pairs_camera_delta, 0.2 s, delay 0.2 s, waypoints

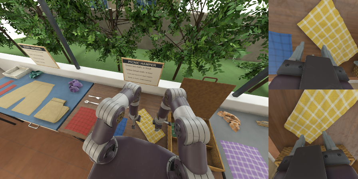R 205 347 841, 0 66 75, 11 -74 66, 63. L 20 298 886, 12 50 86, 94 21 -26, 62. Base. Head 15 48. Camera 956, 0 -67 -75

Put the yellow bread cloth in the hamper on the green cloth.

R: position x=+4 y=-32 z=+36 rotation rx=+0.3 ry=-11.0 rz=-12.3 grip=+4 | L: position x=+22 y=+25 z=-14 rotation rx=-3.7 ry=+7.5 rz=+15.3 grip=+6
